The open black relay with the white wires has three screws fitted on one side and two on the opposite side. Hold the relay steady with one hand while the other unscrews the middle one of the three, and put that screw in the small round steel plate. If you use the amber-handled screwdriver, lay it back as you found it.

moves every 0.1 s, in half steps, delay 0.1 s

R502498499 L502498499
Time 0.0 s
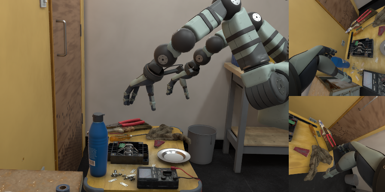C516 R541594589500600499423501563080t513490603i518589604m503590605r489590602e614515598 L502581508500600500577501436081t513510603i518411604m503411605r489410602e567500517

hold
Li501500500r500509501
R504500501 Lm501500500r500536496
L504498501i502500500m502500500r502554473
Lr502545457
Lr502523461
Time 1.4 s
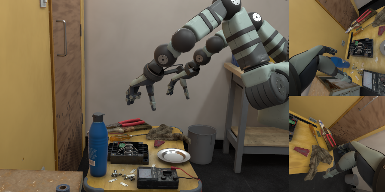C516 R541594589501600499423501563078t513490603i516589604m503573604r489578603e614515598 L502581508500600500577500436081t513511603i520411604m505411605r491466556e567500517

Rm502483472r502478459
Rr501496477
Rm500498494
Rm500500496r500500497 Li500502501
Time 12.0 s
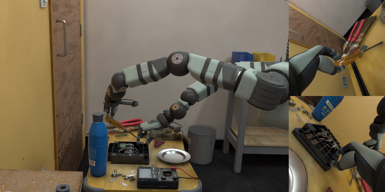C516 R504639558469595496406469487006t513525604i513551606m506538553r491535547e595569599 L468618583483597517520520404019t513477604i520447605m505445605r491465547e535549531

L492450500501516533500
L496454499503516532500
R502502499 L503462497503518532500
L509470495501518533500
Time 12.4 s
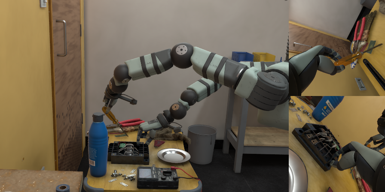C516 R504639558469595496406469487006t513525604i513551606m506538553r491535547e595569599 L466608583463590521503524403018t513477604i520447605m505445605r491465547e538542533

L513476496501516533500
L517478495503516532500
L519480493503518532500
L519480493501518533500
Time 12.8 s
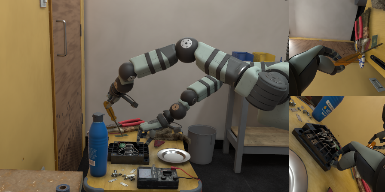C516 R504639558469595496406469487006t513525604i513551606m506538553r491535547e595569599 L468603582445579528485524404018t513477604i520447605m505445605r491465547e542538536

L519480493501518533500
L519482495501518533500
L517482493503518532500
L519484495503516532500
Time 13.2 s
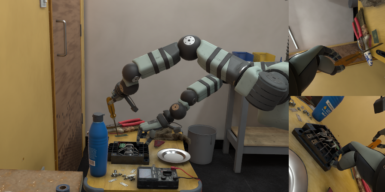C516 R504639558469595496406469487006t513525604i513551606m506538553r491535547e595569599 L471599581432564537468520407018t513477604i520447605m505445605r491465547e544536538

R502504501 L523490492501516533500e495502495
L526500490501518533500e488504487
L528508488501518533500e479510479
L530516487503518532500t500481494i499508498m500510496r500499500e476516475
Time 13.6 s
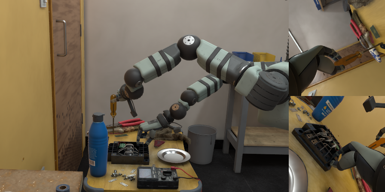C516 R504639558469595495406469487006t513525604i513551606m506538553r491535547e595569599 L475597579424546547453512412018t513477604i520447605m505445605r491465547e543536537

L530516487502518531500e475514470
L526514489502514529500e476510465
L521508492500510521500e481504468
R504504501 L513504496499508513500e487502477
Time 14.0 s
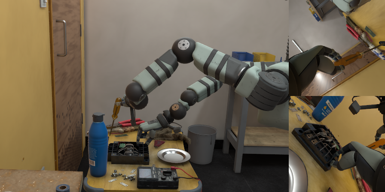C516 R504639558469595496406469487006t513525604i513551606m506538553r491535547e595569599 L480600577422529555443502418018t512477604i520447605m505445605r491464547e539538531

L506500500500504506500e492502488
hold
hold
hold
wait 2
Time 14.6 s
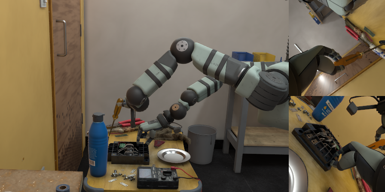C516 R504639558469595495406468487006t513526604i513551606m506538553r491535547e595569599 L481600577422526557441500419018t512477604i520447605m505445605r491464547e537538528

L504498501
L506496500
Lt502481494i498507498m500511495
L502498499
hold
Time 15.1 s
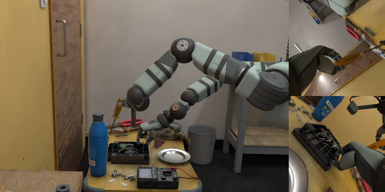C516 R504639558469595495406468487006t513526604i513551606m506538553r491535547e595569599 L481600577422526557441500419018t512477604i520447605m505445605r491464547e537537528

Lt502482495m500510496
Rt501520493i505475489r500501499 L502498501498496492500t502484495i499506498m500509496e503490497
L501498502493492481500t501485496e509474493
L499500504488490472500t501486496m500508496e512466490
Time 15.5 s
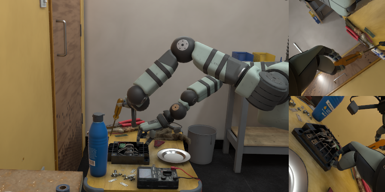C516 R504639558469595495406469487006t513526604i513551606m506538553r491536547e595569599 L481601577422529556442501418018t513477604i520447605m505445605r491464547e537537528

L499504504487488468500t501487496i499505498e512468490
L497508503488488472500i499505499m500507497
L497508503489490476500
L499510502491494484500
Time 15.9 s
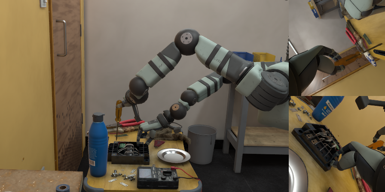C516 R504639558469595496406468487006t513525604i513551606m506538553r491536546e595569599 L480603578426549546449505414019t513477604i520447605m505445605r491464547e540530526

L501510502t500488497
L502510499
hold
hold
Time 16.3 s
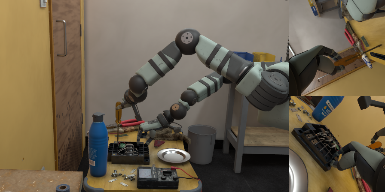C516 R504639558469595496406468487006t513525604i513551606m506538553r491536546e595569599 L480604578428554543451505413019t511477604i519447605m505445605r491464547e541530527

hold
L499500502496494487500
L495498505490488474500
L494496508489486468500
L494496508489486468500
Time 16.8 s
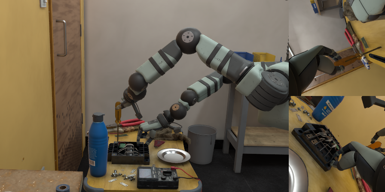C516 R504639558469595496406469487006t513525604i513551606m506538553r491536546e595569599 L479604578432562539455507411019t511477604i519447605m505445605r491464547e542529528

L493496506489486468500
L493496506489484468500t504488497i500503499
L495496504489484468500
L497496503491486467500
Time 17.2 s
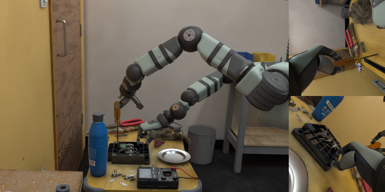C516 R504639558469595495406469487006t513525604i513551606m506538553r491536546e595569599 L478604579445579527467509406018t511477604i519448605m505445605r491464547e543527528

L501498502494492479500
L502500499498496492500
hold
hold
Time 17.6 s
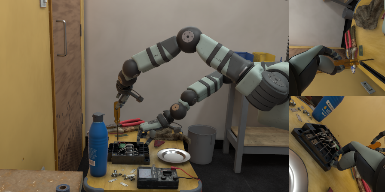C516 R504639558469595496406469487006t513525604i513551606m506538553r491536546e595569599 L478604579456588520475509404018t512477604i520448605m505445605r491464547e542528527

L501500504496496487500
L499500504492490473500
L497500503489486468500
L497500503489484468500
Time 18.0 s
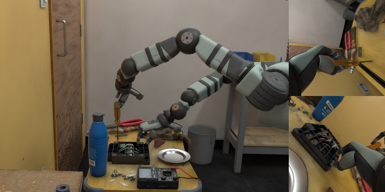C516 R504639558469595495406468487006t513525604i513551606m506538553r491536546e595569599 L478604580464592516479508403018t512477604i520449605m505445605r491464547e540530526

L497500503490484465500
L497500503491486467500
L497500503489486468500
L499500502489486470500
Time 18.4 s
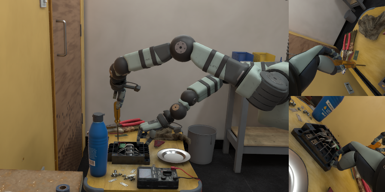C516 R504639558469595496406469487006t513525604i513551606m506538553r491536546e595569599 L478604580486599506491504401017t513477604i520449605m505445605r491464547e535537523

L499500498495490481500t499488497
L501500498498496492500
hold
hold
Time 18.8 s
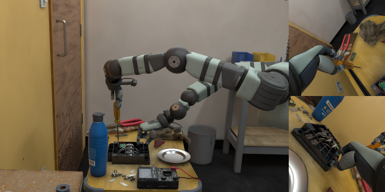C516 R504639558469595496406469487006t512525604i513551606m506538553r491536546e595569599 L477604580500600500498500400017t513477604i520449605m505445604r491464547e531545520

L503492497t500486496m500508498
L504482493t500483495i499504499m500509497
L504464486
L505452480500502500500t500482494i499506498m499512495
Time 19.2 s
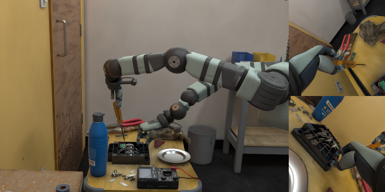C516 R504639558469595495406469487006t512525604i513551606m506538553r491536546e595569599 L477603579500600500498500400017t513476604i520448605m506444605r491464547e531544520

L503448468500504500500
L502454456500508500500
L502466435500514500500
L502478418500518500500
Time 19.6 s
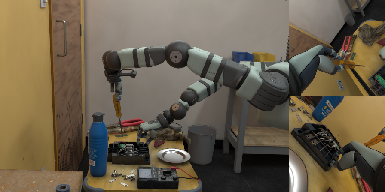C516 R504639558469595495406468487006t512525604i513551606m506538553r491536546e595569599 L477593573500600500495500400016t513476604i519449605m505445605r491464547e532539515

L501488408500518500500
L503492408500518500500
L505498413500514500500
L505504424
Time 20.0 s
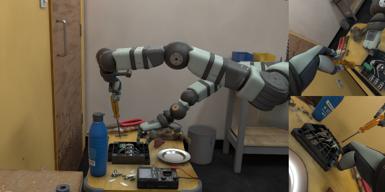C516 R504639558469595496406469487006t512525604i513551606m506538553r491536546e595569599 L476590555500600500483500402016t513476604i519449605m505445605r491464547e530539504

L507510442
L507512459
L506512477
L506510490
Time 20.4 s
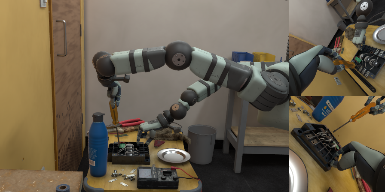C516 R504639558469595496406468487006t512525604i513551606m506538553r491536546e595569599 L477592542500600500480500402016t513476604i519449605m505445605r491464547e530538497

Lt499483494
hold
L504498501500502500500
hold
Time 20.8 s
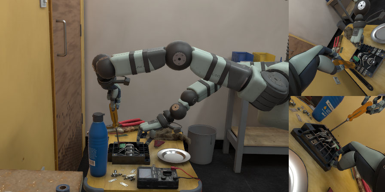C516 R504639558469595495406468487006t512525604i513551606m506538553r491536546e595569599 L477593540500600500480500402016t512476604i519449605m505444605r491464547e530538497

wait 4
Rt503520493i505475488
hold
hold
L513500501504500507500i500504499
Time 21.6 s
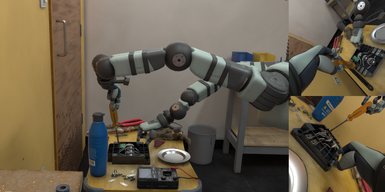C516 R504639558469595495406468487006t513525604i513551606m506538553r491536546e595569599 L477593540500600500479500402016t512476604i519449605m505444605r491464547e530538496

L518500497509500516500e524444525
L519498493510498520500e531434529
L516502491510498520500e527450523
L512506492506498515500
